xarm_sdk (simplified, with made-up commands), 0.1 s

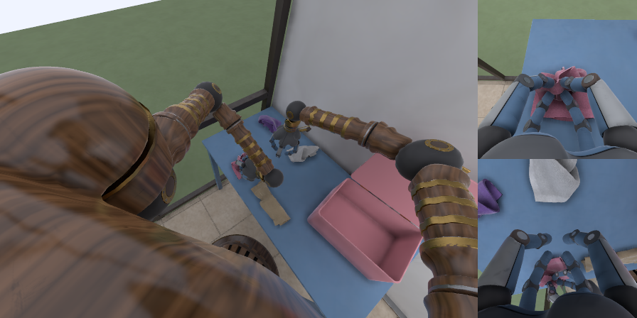R 666 158 909, -1 0 -100, -100 -9 1, 38, tips 0 -29 179, 29 0 179, 0 29 179, -28 -1 179. L 508 305 846, 26 72 -64, 82 18 54, 25, tips 0 22 178, 21 -1 177, 0 -23 177, -21 1 176. Base. Head 35 58. Camera 95 42 1684, 43 30 -85, 57 -82 0
right.set_servo_cartesian([666.2, 158.4, 909.0, 179.6, 0.1, -85.0])
right.set_gripper_position(166)
right.move_thumb(0.0, -29.2, 179.2)
right.move_index(28.7, -0.1, 178.9)
right.move_middle(-0.2, 28.6, 178.7)
right.move_ring(-28.5, -0.5, 179.0)
left.set_servo_cartesian([508.3, 304.9, 846.1, 139.7, -32.9, 127.4])
left.set_gripper_position(108)
left.move_thumb(0.0, 21.7, 178.2)
left.move_index(21.2, -0.5, 177.5)
left.move_middle(-0.2, -22.7, 177.1)
left.move_ring(-21.0, 1.4, 176.4)
base.move(0.0, 0.0, 0.0)
head.move(35.1, 58.0)

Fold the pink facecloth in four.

right.set_servo_cartesian([666.2, 158.3, 909.0, 179.6, 0.1, -85.0])
right.set_gripper_position(167)
right.move_thumb(0.0, -29.7, 179.2)
right.move_index(28.8, -0.1, 178.9)
right.move_middle(-0.1, 29.1, 179.2)
right.move_ring(-28.4, -0.5, 179.1)
left.set_servo_cartesian([507.0, 302.9, 843.7, 139.7, -32.9, 127.4])
left.set_gripper_position(217)
left.move_thumb(0.0, 34.9, 179.3)
left.move_index(34.7, -0.1, 178.8)
left.move_middle(-0.2, -35.1, 178.8)
left.move_ring(-36.3, 0.0, 179.2)
base.move(0.2, 0.0, 0.0)
head.move(35.0, 58.0)
